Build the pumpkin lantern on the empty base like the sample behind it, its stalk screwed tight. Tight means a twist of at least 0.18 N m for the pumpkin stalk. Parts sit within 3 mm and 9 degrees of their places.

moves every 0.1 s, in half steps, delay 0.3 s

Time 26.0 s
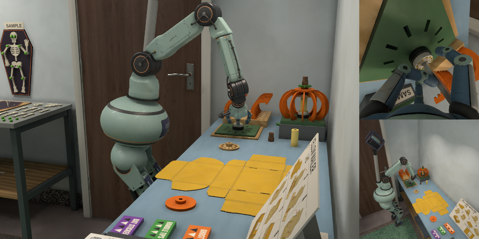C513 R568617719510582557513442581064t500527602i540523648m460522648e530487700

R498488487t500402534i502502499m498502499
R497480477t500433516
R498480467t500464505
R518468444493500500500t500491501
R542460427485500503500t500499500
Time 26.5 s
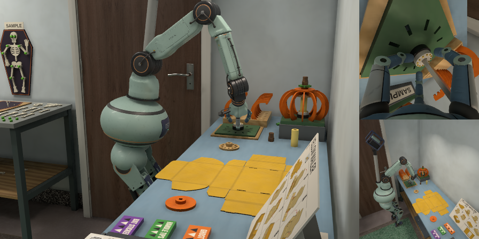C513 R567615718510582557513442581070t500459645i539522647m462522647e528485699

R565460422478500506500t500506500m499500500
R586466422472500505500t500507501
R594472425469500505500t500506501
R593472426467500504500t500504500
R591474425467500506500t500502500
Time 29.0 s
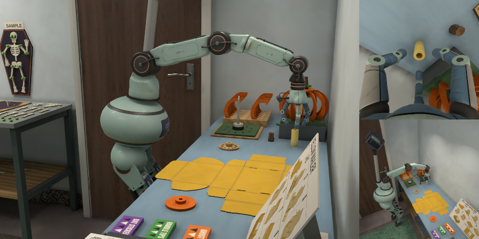C513 R621603663500600500517500599059t500463647i533519647m467519647e543517695

R500520500t500514496i484490494m517491494
R500520500t500493503i508504504m492505504
R500512500
Rt500489503i511507504m488507504
Rt500496501i505503501m495503501
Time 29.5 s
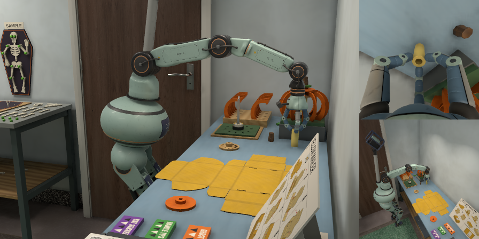C513 R621609663500600500517500599026t500478644i518510643m483510643e544521694

Rt500499500i501501500
Rt500506500i495497500m505497500
hold
R500500500502502501500t500506500i495497500m505497500
Rt500506500i495497500m505497500
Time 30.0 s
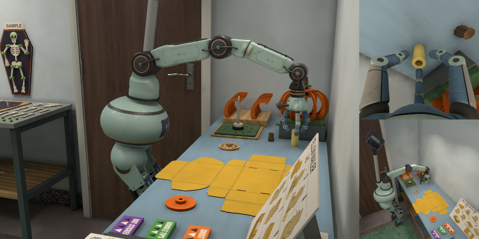C513 R621610663500600500517500599049t500468647i528516647m472516647e544521694

Rt500506500i495497500m505497500
R500500500t500506500i495497500m505497500
Rt500506500i495497500m505497500
Rt500503500i495497500m505497500
Rt500504498i495497498m505497498
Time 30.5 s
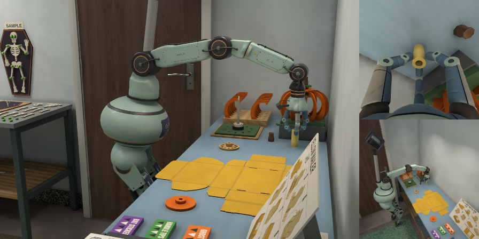C513 R621610663500600501517500598030t500478647i520512647m480512647e544522694

Rt500508496i489494494m511494494
Rt500513493i484491490m516491490
Rt500514493i483490490m517490490
R500496500
R500476500t500513494
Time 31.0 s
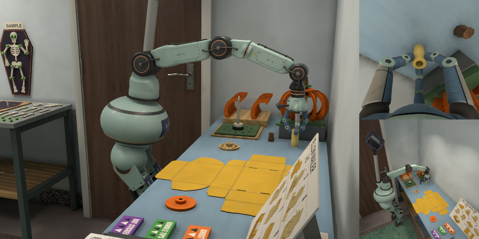C513 R621610663500600501517500598024t500480647i518510647m482510647e544522694

R496452502
R482432520
R464422539500498500500
R444424558
R431432571
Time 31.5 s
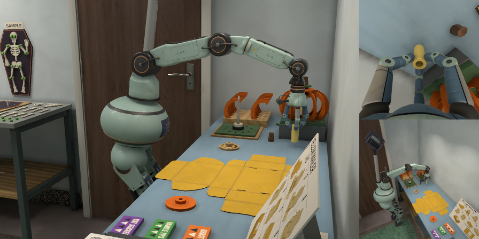C513 R621603664500600500517500598023t500481646i517510646m483510646e544518694

R427436578
R426438577
R426438580
R426440580
R427442583
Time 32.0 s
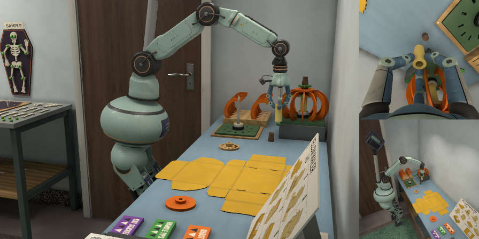C513 R604584681501600500517500599023t500481646i517510646m483510646e531486704

R428444585
R430448586
R431452587
R435458585
R440466576
